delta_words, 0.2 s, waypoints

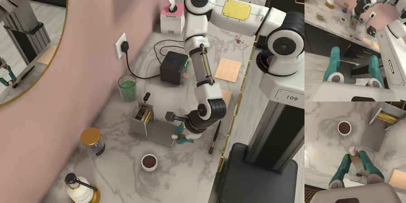R 49 791 465, -44 90 9, -15 -16 98, 18. L 507 623 229, -75 41 52, 44 -29 85, 72. Camera 938, -5 79 62, 100 6 0

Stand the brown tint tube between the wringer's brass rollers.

R left 27 up 22 away 27 cw 5 tipleft 9 close 18 L right 0 tipaway 0
